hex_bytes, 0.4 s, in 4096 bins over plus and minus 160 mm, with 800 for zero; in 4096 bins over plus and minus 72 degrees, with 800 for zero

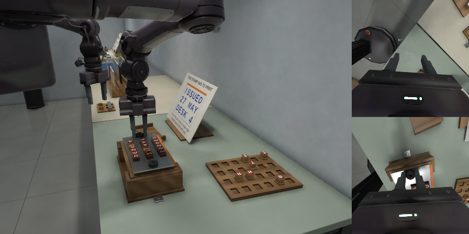R -124 350 771, 0 100 0, 99 0 15, 25. L -333 311 1037, 0 100 0, 60 0 80, 60. Base. Camera 1203, 0 36 93, 100 1 0

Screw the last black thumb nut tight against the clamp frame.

7F68058017FF7FEBA2FFF800800800800800800744800800800
